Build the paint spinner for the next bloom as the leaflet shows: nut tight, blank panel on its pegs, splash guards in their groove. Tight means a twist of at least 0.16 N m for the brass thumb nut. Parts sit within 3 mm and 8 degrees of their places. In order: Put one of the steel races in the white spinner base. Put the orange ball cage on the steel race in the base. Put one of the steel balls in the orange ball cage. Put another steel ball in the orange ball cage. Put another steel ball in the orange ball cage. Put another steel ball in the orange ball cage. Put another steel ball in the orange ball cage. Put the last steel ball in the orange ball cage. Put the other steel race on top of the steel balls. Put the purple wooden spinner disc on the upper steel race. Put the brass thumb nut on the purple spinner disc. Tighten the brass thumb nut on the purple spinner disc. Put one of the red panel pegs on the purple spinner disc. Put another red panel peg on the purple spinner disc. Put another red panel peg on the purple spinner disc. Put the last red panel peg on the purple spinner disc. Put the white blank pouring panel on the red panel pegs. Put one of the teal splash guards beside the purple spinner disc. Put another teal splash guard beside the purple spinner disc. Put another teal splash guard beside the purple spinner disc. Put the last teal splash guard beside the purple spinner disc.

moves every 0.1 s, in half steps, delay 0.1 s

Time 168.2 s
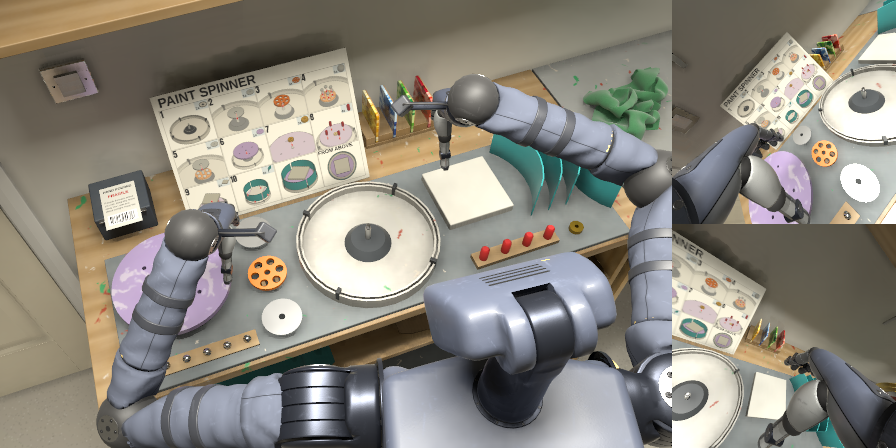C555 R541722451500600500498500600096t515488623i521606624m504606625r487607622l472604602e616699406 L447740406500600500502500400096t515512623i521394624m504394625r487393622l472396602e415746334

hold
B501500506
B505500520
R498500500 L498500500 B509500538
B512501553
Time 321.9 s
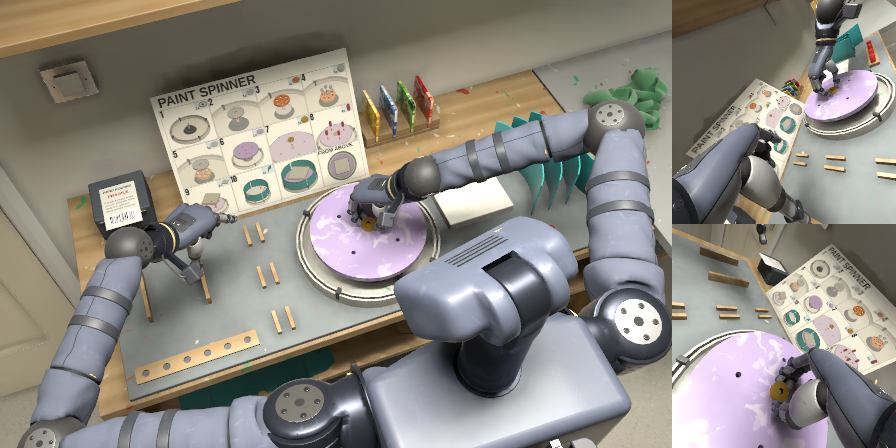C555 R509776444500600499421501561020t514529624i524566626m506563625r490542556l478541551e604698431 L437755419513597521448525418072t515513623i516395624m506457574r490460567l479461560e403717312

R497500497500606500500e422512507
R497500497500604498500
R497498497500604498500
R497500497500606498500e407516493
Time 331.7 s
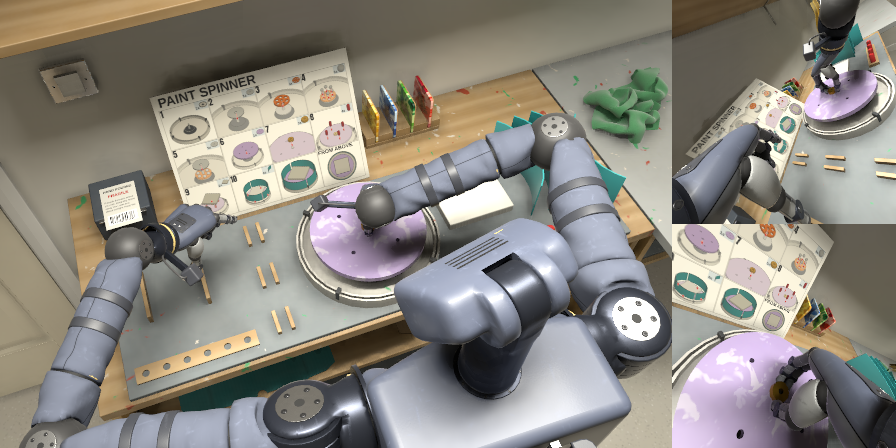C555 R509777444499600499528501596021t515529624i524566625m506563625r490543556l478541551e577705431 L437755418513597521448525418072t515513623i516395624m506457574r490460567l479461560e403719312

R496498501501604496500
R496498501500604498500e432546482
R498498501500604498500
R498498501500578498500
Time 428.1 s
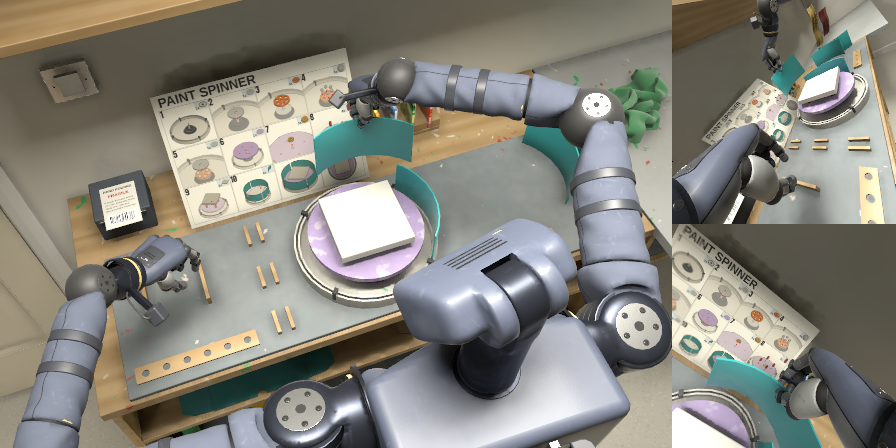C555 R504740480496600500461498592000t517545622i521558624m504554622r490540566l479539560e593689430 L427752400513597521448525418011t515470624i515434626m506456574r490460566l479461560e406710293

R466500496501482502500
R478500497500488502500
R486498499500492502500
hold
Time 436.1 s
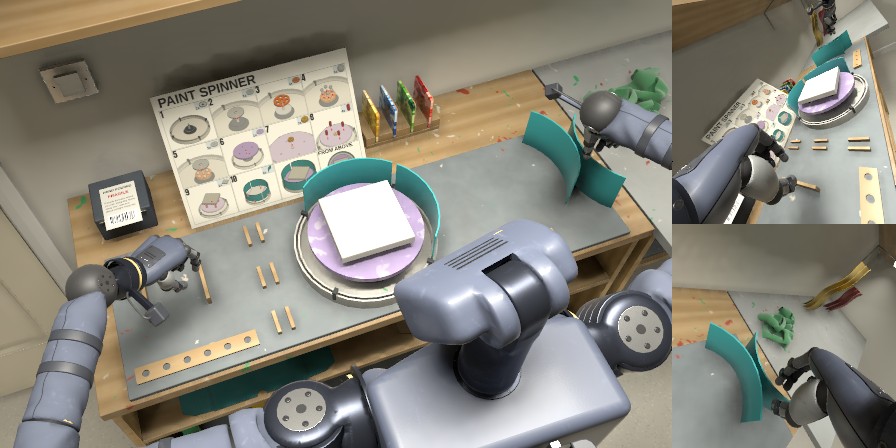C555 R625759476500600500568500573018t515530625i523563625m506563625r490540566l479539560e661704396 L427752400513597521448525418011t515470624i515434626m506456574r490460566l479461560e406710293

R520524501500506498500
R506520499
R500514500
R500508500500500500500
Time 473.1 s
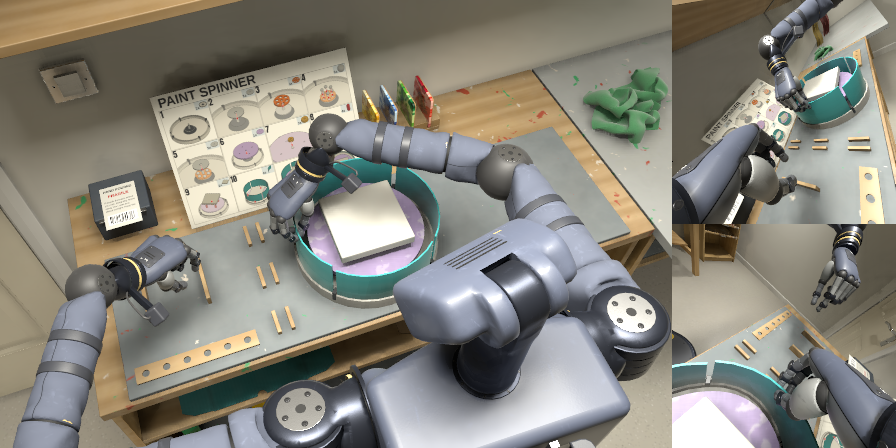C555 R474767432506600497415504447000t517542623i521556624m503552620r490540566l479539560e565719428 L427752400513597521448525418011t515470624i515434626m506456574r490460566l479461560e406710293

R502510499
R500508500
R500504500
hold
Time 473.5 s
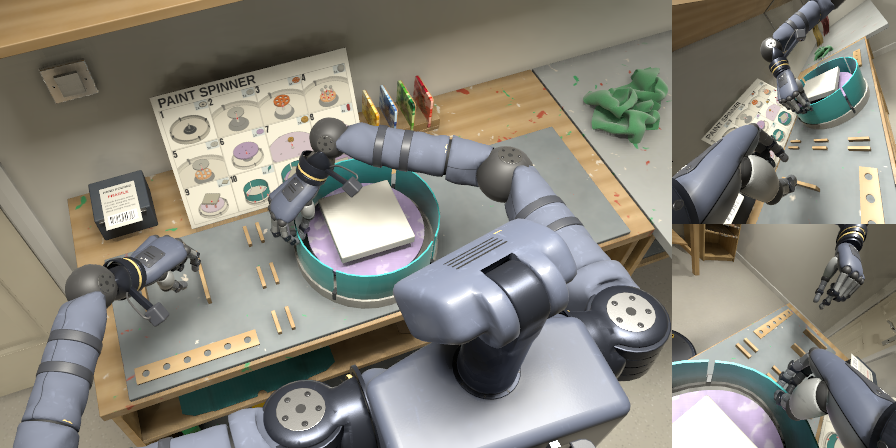C555 R474769432506600497415504447000t517542623i521556624m503552620r490540566l479539560e566720428 L427752400513597521448525418011t515470624i515434626m506456574r490460566l479461560e406710293

hold
Rt501507497i500496498m500497498
R500498500t501500500i500499500m500499500
R500496500t500499500i500502500m500502500
R500494500t500498500i500503500m500503500
R500490500t500497500i500504500m500504500
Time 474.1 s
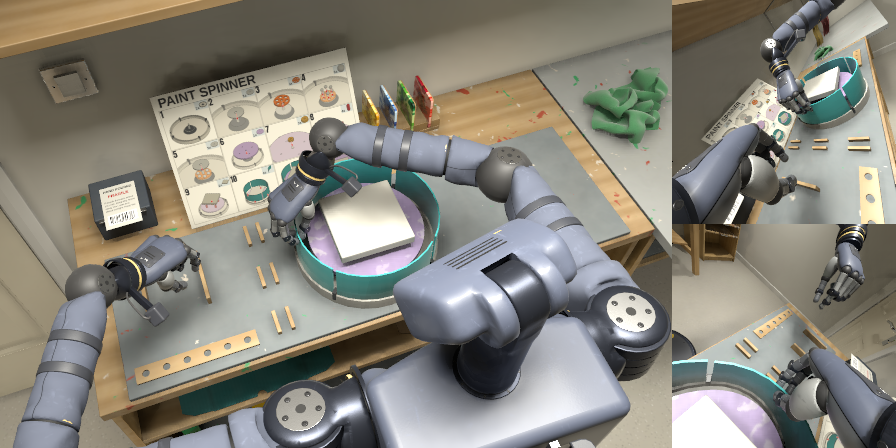C555 R474769432506600497415504447001t517540623i521558624m503554620r490540566l479539560e566719428 L427752400513597521448525418011t515470624i515434626m506456574r490460566l479461560e406710293

R500486500t499489500i500508500m500510502
R500478498t499487501i501510501m501513504
R502466499t499488501i502507501m502511504e501478502
R510446500t499493501i502504501m502506503e507464506
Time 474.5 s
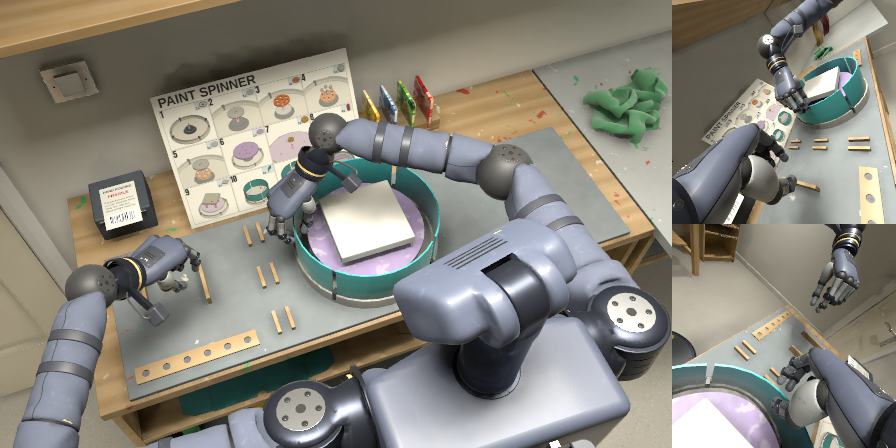C555 R474764432506600497415503447024t516528624i522568625m504566624r490540566l479539560e566717428 L427752400513597521448525418011t515470624i515434626m506456574r490460566l479461560e406710293

R520430501500502500500m502502501
R547438503499508504500m501501501
R575460505499512506500t500499500
R597478508497514505500e617498519
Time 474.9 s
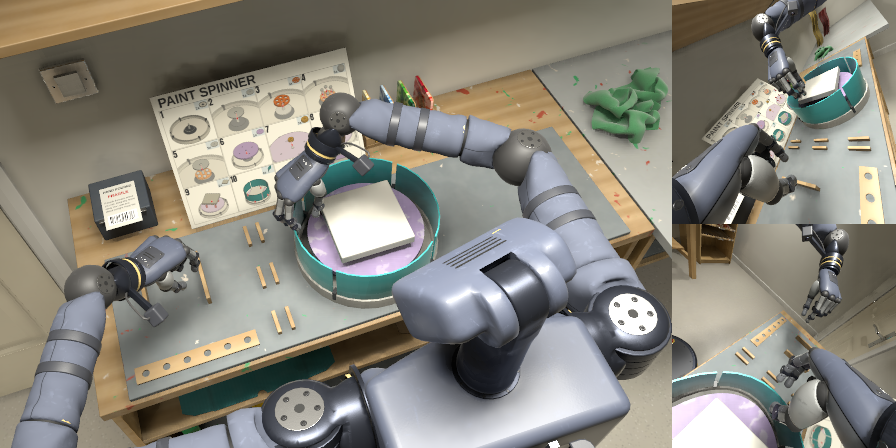C555 R483752432504600497413502451029t515525624i523569626m506569625r490540566l479539560e578711431 L427753400513597521448525418011t515470624i515434626m506456574r490460566l479461560e406710293

R609490507496516507500e629500509
R614494506496518507500e635502501
R614496504498518508500
R614496506498516508500
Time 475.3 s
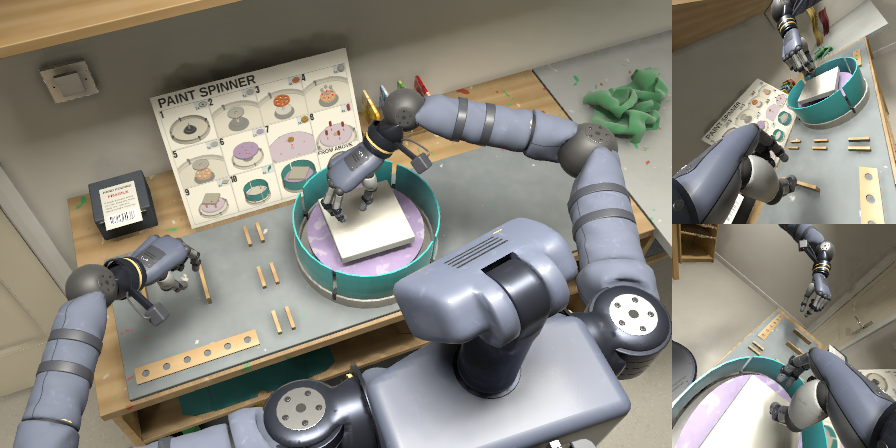C555 R507750434497600495407495463029t515525624i523569626m506569625r490540566l479539560e606712432 L427752400513597521448525418011t515470624i515434626m506456574r490460566l479461560e406710293

R614496506496516507500
R614494506496516507500e617506457
R614494506498516508500e615500447
R612494505500516508500
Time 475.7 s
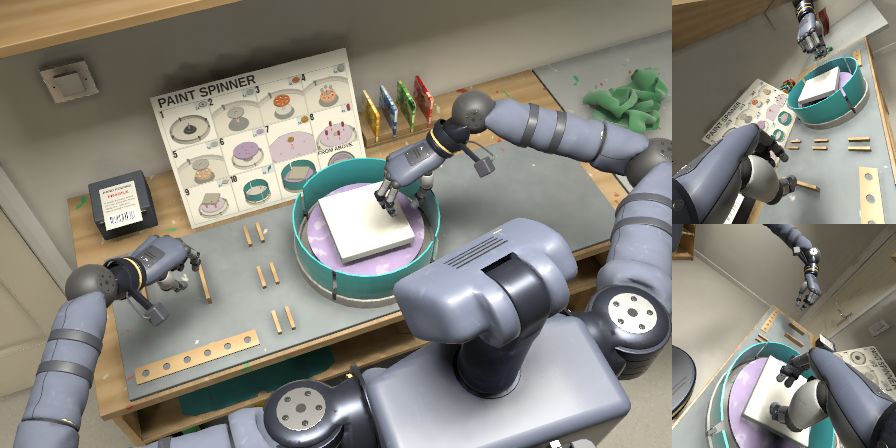C555 R531749435490599495404489474029t515525624i523569626m506569625r490540566l479539560e632713422 L427752400513597521448525418011t515470624i515434626m506456574r490460566l479461560e406710293

R612496505498518508500
R614496506499518506500
R614496506501516506500
R612496503500516508500
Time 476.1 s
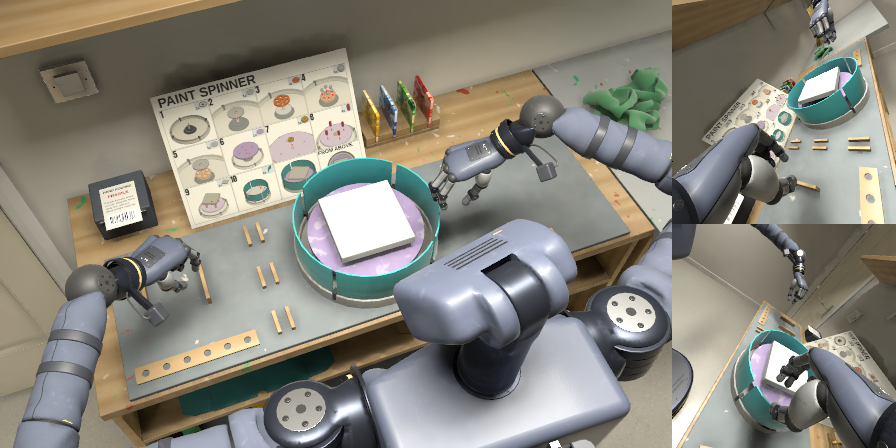C555 R555748437483599497402483487029t515525624i523569626m506569625r490540566l479539560e654715405 L427752400513597521448525418011t515470624i515434626m506456574r490460566l479461560e406710293

R610496503500516508500
R603496506501516506500
R591496505499514506500
R575496503499512504500
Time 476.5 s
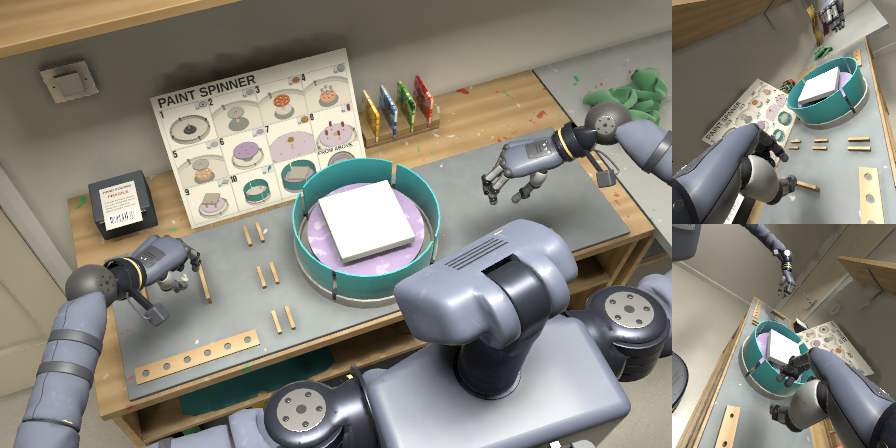C555 R577747438477597499403477498029t515525624i523569626m506569625r490540566l479539560e667713386 L427752400513597521448525418011t515470624i515434626m506456574r490460566l479461560e406710293

R559498503500508502500
R540498503500506502500
R524498502
R510500500500502500500
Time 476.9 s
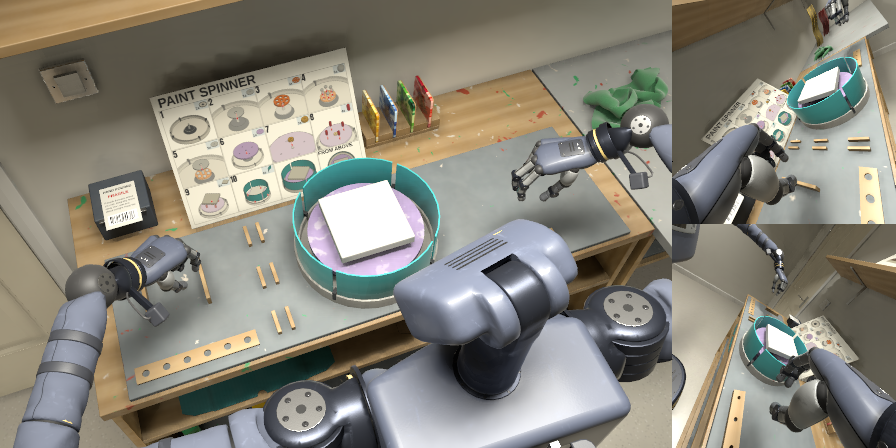C555 R586746438475597501403475503029t515525624i523569626m506569625r490540566l479539560e670711379 L427752400513597521448525418011t515470624i515434626m506456574r490460566l479461560e406710293

hold
hold
hold
R500500500
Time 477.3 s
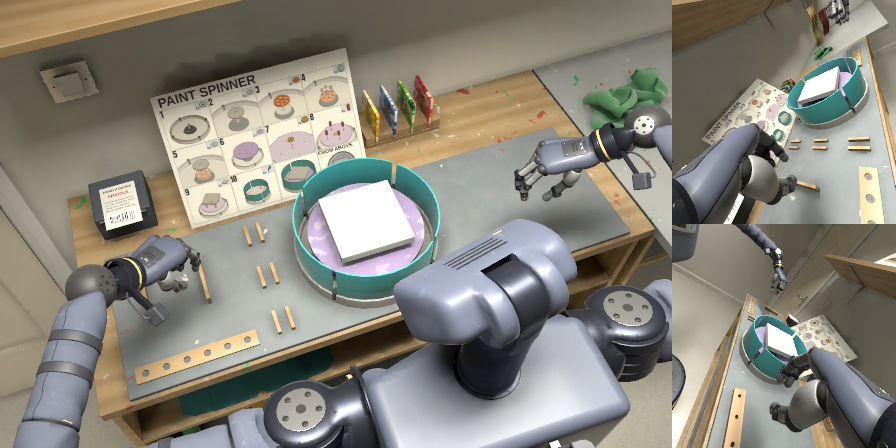C555 R586746438476597501403476504029t515525624i523569626m506569625r490540566l479539560e670711378 L427752400513597521448525418011t515470624i515434626m506456574r490460566l479461560e406710293

hold
hold
hold
hold
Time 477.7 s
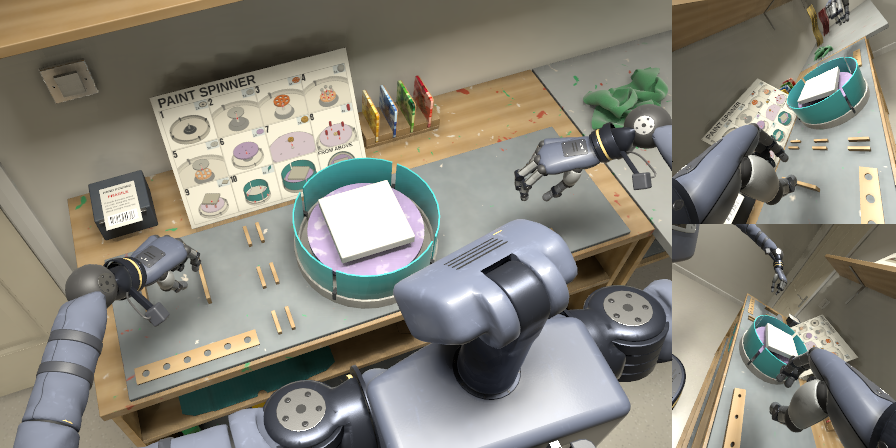C555 R587746438476597501403476504029t515525624i523569626m506569625r490540566l479539560e670711378 L427752400513597521448525418011t515470624i515434626m506456574r490460566l479461560e406710293

done
